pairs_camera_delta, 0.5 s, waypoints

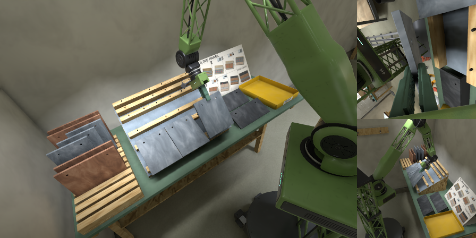R 151 -88 856, 45 89 9, -33 7 94, 8. Camera 712, -15 -74 -65

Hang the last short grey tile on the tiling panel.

position x=+12 y=-12 z=+8 rotation rx=-0.2 ry=+1.7 rz=+1.0 grip=-8
